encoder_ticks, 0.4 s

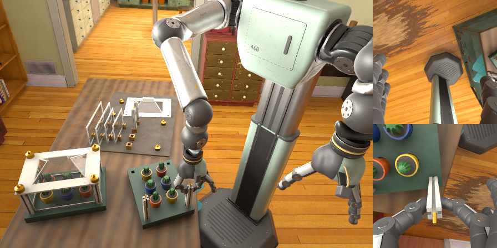R joints 89 -3 -117 76 -63 6 13, 508 56 127, -1 2 -100, -92 39 2, 10, tips 0 -16 143, 23 78 145, 0 12 144, -23 77 145. L joints 144 60 -139 116 -80 22 -110, 448 383 377, -1 0 -100, 40 -92 0, 126, tips 0 76 145, 23 -74 147, 0 -74 147, -23 -74 147. Torso joints 924. Base. Camera 931 440 847, -56 -56 -61, -74 67 6
3063,2015,719,2912,1334,2118,2201,10,0,-16,143,23,78,145,0,12,144,-23,77,145,3689,2735,461,3365,1135,2294,796,126,0,76,145,23,-74,147,0,-74,147,-23,-74,147,924,0,0,2048

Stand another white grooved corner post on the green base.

3050,2009,710,2896,1342,2116,2194,0,0,14,125,23,77,145,0,-32,111,-23,77,145,3687,2732,461,3359,1136,2296,792,126,0,76,145,23,-74,147,0,-74,147,-23,-74,147,923,0,0,2048
